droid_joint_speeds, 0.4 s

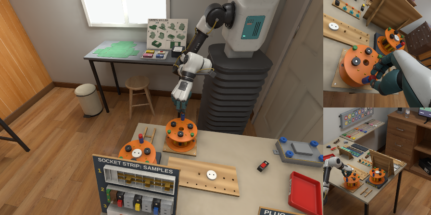R joints -3 29 133 7 -97 41, 380 -346 159, 0 0 -100, 88 -47 0, 7, tips 15 34 124, 24 57 125, 6 55 124, -10 42 59, -22 40 53. Torso joints 387. Base. Camera 978 -398 685, -76 -6 -65, -5 100 -4

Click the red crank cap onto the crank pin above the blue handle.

[0.00, 0.01, -0.03, 0.01, 0.03, 0.00, 1.00, 0.000, 0.000, 0.000, 0.000, 0.000, 0.000, 0.000, 0.000, 0.000, 0.000, 0.000, 0.000, -0.001, 0.003, -0.003, 0.000, 0.000, 0.000, 0.000]
